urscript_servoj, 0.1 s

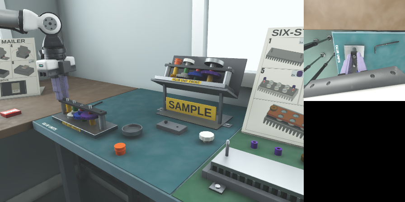R joints -85 102 95 121 82 80 -128, 618 172 79, 0 0 -100, 100 5 0, 16. Torso joints 631. Base. Camera 165 -443 269, 82 49 -30, 50 -87 -4
servoj([-1.4792, 1.7770, 1.6537, 2.1117, 1.4326, 1.3929, -2.2319])
rq_move(218)
set_torso([0.631])
set_base([0.000, 0.000, 0.0000])

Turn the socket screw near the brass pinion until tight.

servoj([-1.4785, 1.7767, 1.6535, 2.1111, 1.4324, 1.3932, -2.2302])
rq_move(250)
